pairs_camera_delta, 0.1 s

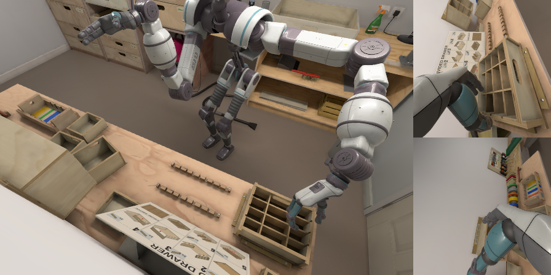R -385 -382 703, -3 72 -69, -96 18 23, 119, tips 21 -14 152, 30 130 154, 6 130 155. L 356 299 698, 6 94 32, 99 -9 8, 72, tips 21 -12 153, 30 -105 155, 6 -104 155. Base. Camera 849, 3 -64 -77

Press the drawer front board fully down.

R: position x=+0 y=+0 z=+1 thumb thumb_x=+0 thumb_y=+0 thumb_z=+0 | L: position x=-9 y=-8 z=+5 rotation rx=+0.8 ry=-5.0 rz=-6.9 grip=+1 thumb thumb_x=+0 thumb_y=+0 thumb_z=+0 index index_x=+0 index_y=+0 index_z=+0 middle middle_x=+0 middle_y=+0 middle_z=+0
